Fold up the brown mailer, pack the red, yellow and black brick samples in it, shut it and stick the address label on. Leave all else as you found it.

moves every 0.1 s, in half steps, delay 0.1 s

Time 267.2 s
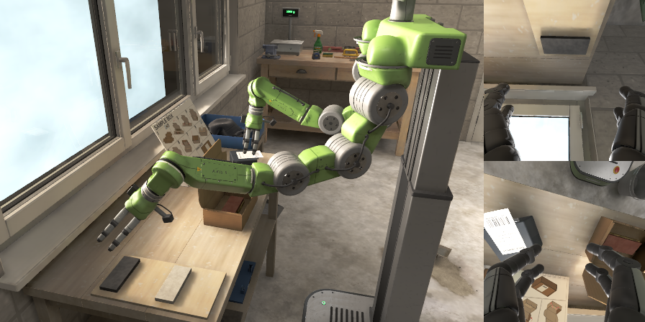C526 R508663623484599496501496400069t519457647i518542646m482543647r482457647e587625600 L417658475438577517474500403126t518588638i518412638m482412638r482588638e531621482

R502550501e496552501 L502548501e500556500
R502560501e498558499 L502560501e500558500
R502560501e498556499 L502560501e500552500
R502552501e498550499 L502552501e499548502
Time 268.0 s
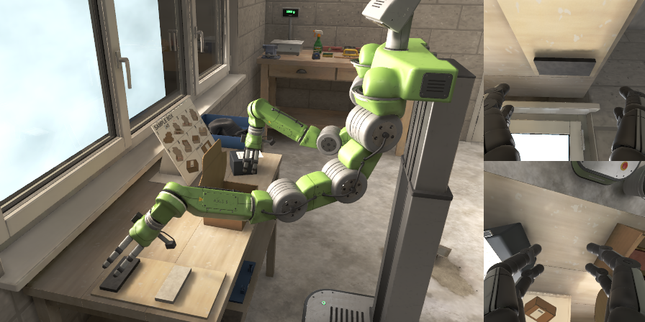C526 R508684623484599496501496400069t519457647i518542646m482543647r482457647e587646600 L417679475438577517474500403126t518588638i518412638m482412638r482588638e531643482

R502526501e496536501 L502526501e498536501
R502510501 L502510501
hold
hold
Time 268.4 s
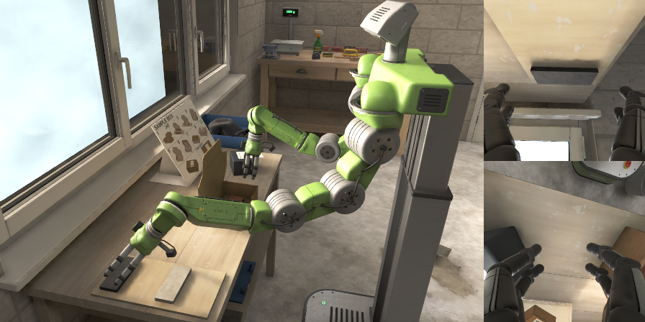C526 R508691623484599496501496400069t519457647i518542646m482543647r482457647e586653600 L417687475438577517474500403126t518588638i518412638m482412638r482588638e531650482

hold
hold
L481516507i500501500r500499500
L461532514499500502500t500499501i500501501m500501501r500499501
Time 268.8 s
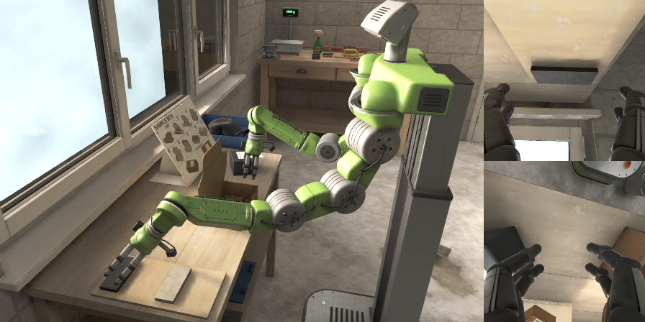C526 R508691623484599496501496400069t519457647i518542646m482543647r482457647e586653600 L417686475438577517474500403126t518588638i518412638m482412638r482588638e531650482

L451538517
L456536516t500498501i500501501m500502501r500499501
L471532513t500496502i500505503m500505503r500495503
L488526507t500499501i500501501m500501501r500499501
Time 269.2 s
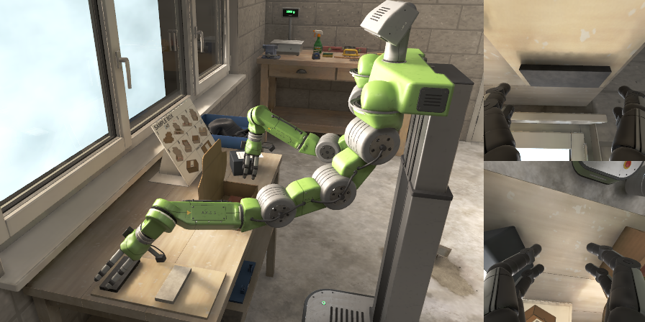C526 R508691623484599496501496400069t519457647i518542646m482543647r482457647e586653600 L408694478438577517474500403126t518587639i518413639m482413638r482587639e523645482

L498524501
L500520500r500501499
L502512501
R502500501
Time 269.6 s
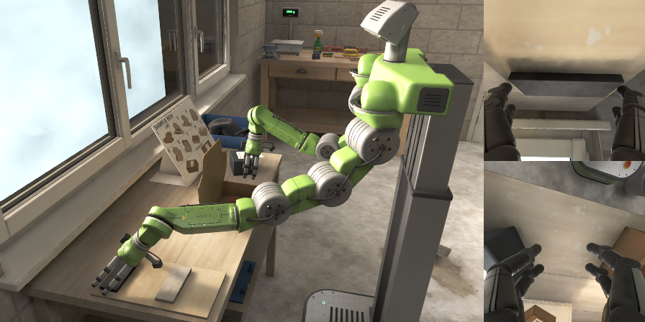C526 R508691623484599496501496400069t519457647i518542646m482543647r482457647e587653600 L406700479438576517474500403126t518586640i518414640m482414639r482586640e521644482

hold
Lt500496503i500505503m500504503r500498502
Lt500490506i500510506m500510506r500492505
Lt500486507i500514507m500514507r500488507
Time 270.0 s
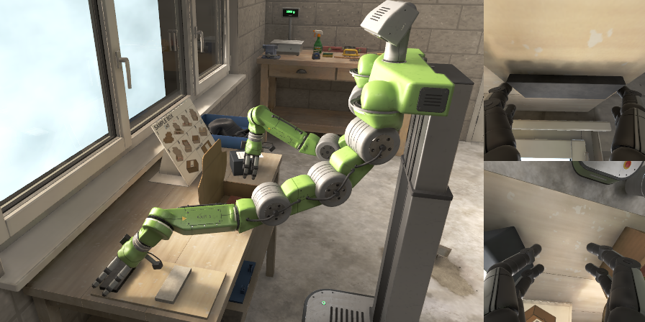C526 R508691623484599496501496400069t519457647i518542646m482543647r482457647e587653600 L406700479438576517474500403126t518585641i518416641m482415641r482585640e521645482

Lt500497501i500514505m500514505r500487506
Lt500499499i500502501m500512502r500489503
Lt500499500m500511501r500490501
Lm500512500r500488500
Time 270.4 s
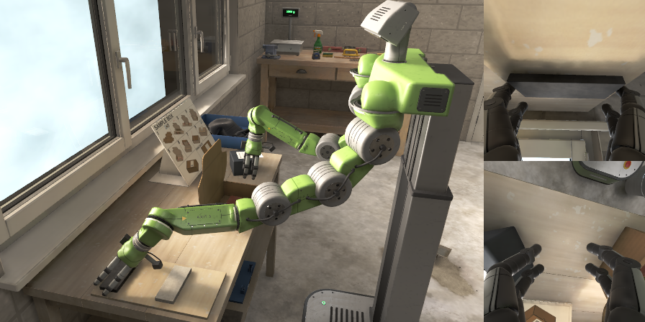C526 R508691623484599496501496400069t519457647i518542646m482543647r482457647e587653600 L406700479438576517474500403126t518584641i518418642m482432647r482570647e521644482

Li500501500m500512500r500488500
Lm500511500r500488500
Lm500512500r500488500
Lm500512500r500488500
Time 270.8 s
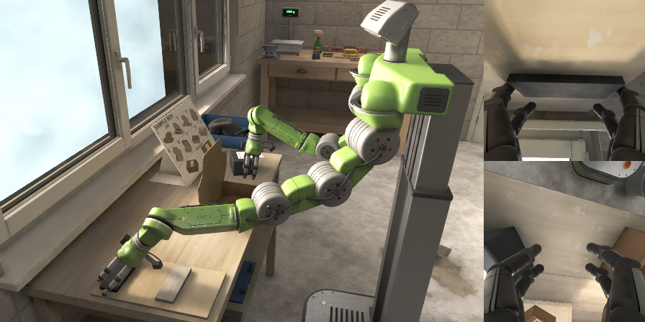C526 R508691623484599496501496400069t519457647i518542646m482543647r482457647e587653600 L406700479438576517474500403126t518584641i518418642m482446647r482555647e521644482

Li500499500m500512500r500488500
Lm500512500r500488500
Lm500511500r500488500
Lt500486506i500505502m500503500r500497500
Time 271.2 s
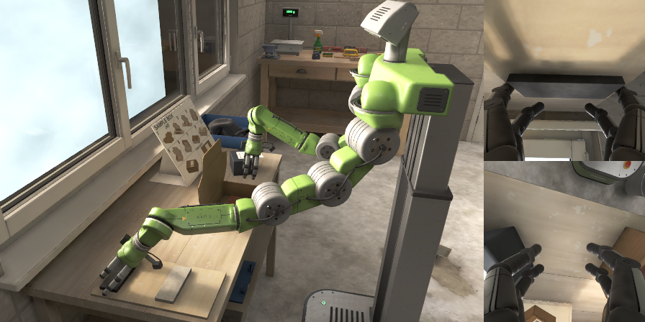C526 R508691623484599496501496400069t519457647i518542646m482543647r482457647e587653600 L406700479438576517474500403126t518584641i518417642m482459647r482543647e521644482

Lt500478508i500515506m500508499r500492499
Lt500470507i500527509m500518496r500482496
Lt501473505i500528509m500521495r500479496
Lt501477504i500529509m500515496r500485497
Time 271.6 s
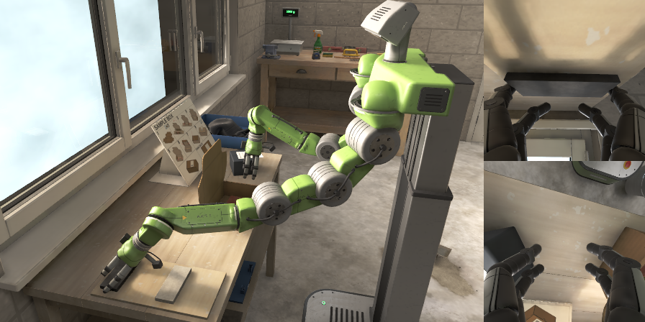C526 R508691623484599496501496400069t519457647i518542646m482543647r482457647e587653600 L406699478437576516474499403126t517573645i518420643m482474645r482527645e521644482

Li500528509m500506499r500494499
Lm500501500r500499500
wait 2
R502496501 L503502503
R502486501e498486501 L503492503e498486501
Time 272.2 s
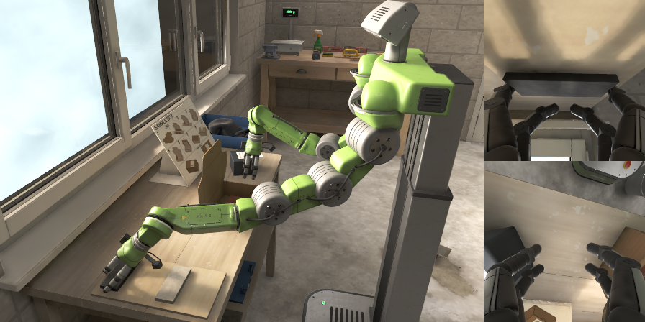C526 R508691623484599496501496400069t519457647i518542646m482543647r482457647e587653600 L406699478437576516474499403126t518572645i518419643m482484642r482518643e521644482

R502472501e498472501 L503476503e498470501
R502458501e498458501 L501456502e498458501
R504448501e496452501 L502440501e498454501
R504444501e496450501 L504436499e498450501
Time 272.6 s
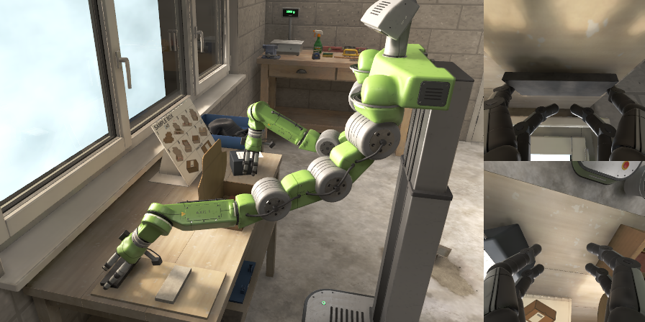C526 R508687623484599496501496400069t519457647i518542646m482543647r482457647e587648600 L406697479438577517474500403126t518571645i518418643m482484642r482518643e521640482

R502448501e496452501 L504442499e498448501
R502452501e496452501 L504450501e498450501
R502454501e496454501 L501450502e496450501
R502454501e498454501 L501450502e496450501
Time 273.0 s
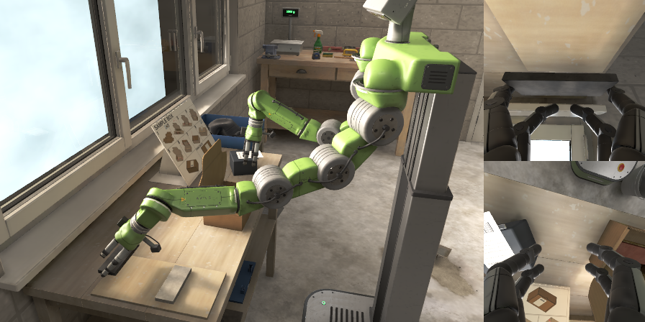C526 R508675623484599496501496400069t519457647i518542646m482543647r482457647e586637600 L406684479438576517474500403126t518571645i518418643m482484642r482518643e521630482

R504456501e498456501 L504452501e498452501
R504456501e498456501 L504452501e498452501
R504456501e498456501 L504452501t500481504i501531509e496452501
R502462501e498460501 L504460501e496452501
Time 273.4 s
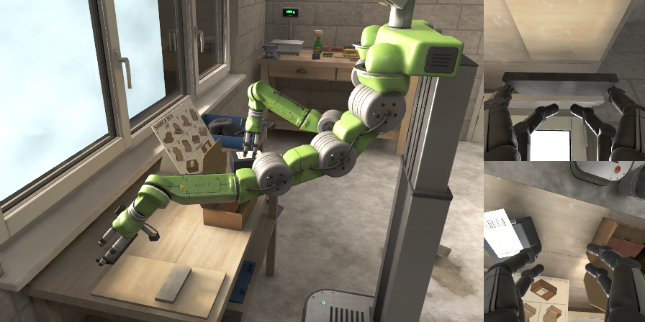C526 R508666623484599496501496400069t519457647i518542646m482543647r482457647e586628600 L406675479438576517474500403126t518571645i518418643m482484642r482518643e521620482

R502476501e498472499 L504474501e496462501
hold
hold
L502496501i501531509
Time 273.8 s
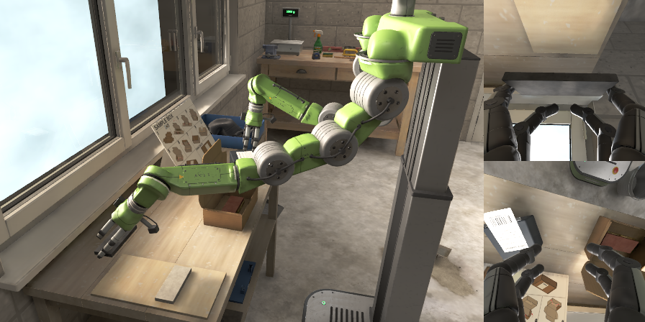C526 R508660623484599496501496400069t519457647i518542646m482543647r482457647e587622600 L406669479438576517474500403126t518571645i518419643m482484642r482518643e521613482

Li501531509
Li502531509
L518498501498500499500i502531509
L557508504497500495500i502531509
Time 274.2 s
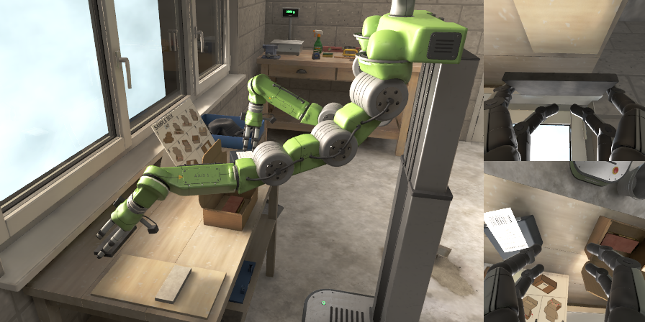C526 R508660623484599496501496400069t519457647i518542646m482543647r482457647e587622600 L405669479438576517474500403126t518571645i518419643m482484642r482518643e521613482

L593520508498500491500i502531509
L610524509498502491500t499481504i502531509
L610522509498502491500i502531509
L610524509498502491500i502531509
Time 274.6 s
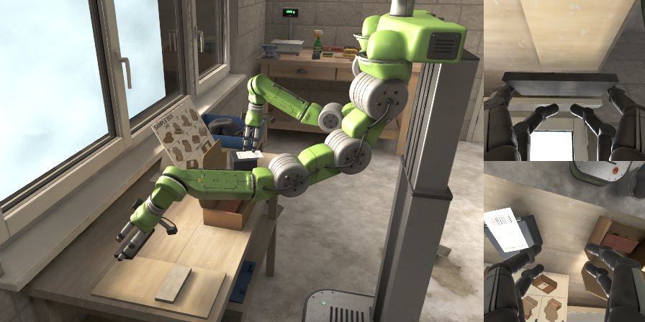C526 R508660623484599496501496400069t519457647i518542646m482543647r482457647e587622600 L422673480441579515474499403126t518571645i518419643m482484642r482518643e535624485

L607526510499502489500i502531509
L604526515499502489500i502531509
L596520528498502491500i502531509
L584512547498502493500i502531509
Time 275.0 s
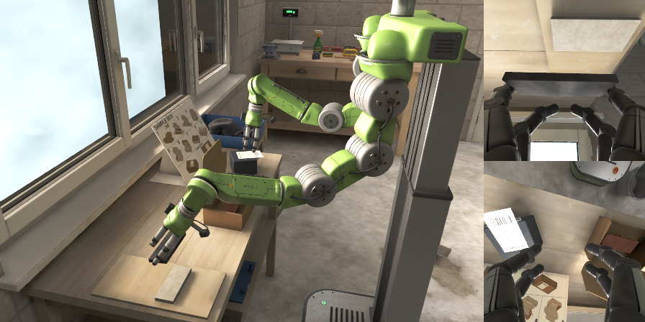C526 R508660623484599496501496400069t519457647i518542646m482543647r482457647e586622600 L444678482446583515473500404126t517571645i518419643m482484642r482518643e553634488

L574506567i502531509
L563500585i502531509
L556496595i502532509
L552494600i502532509
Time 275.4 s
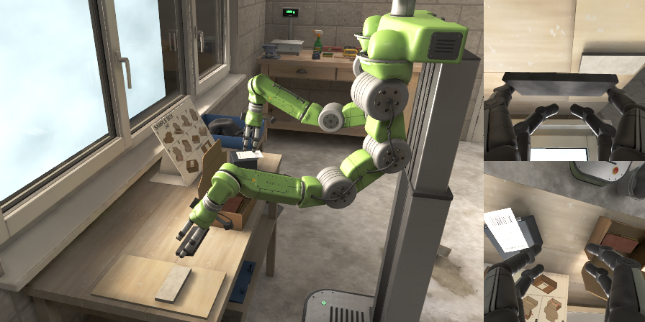C526 R508660623484599496501496400069t519457647i518542646m482543647r482457647e586622600 L460680495449585514473499404126t517571645i518419643m482484642r482518643e569637493

L552494602i502532509
L548496601502502501500i502532509
L544496602503502503500i502532509
L539498605505502505500i502532509
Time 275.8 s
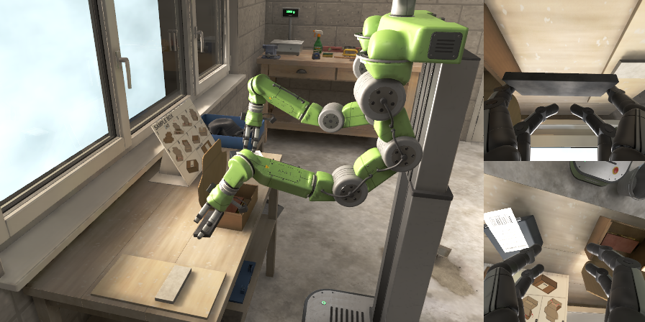C526 R508660623484599496501496400069t519457647i518542646m482543647r482457647e586622600 L470679516448585514473499404126t517571645i518419643m482484642r482518643e578638496

L536500608504500507500i502532509
L534500607504500507500i502532509
L534500606504502507500i502532509
L534498606504502507500i502532509
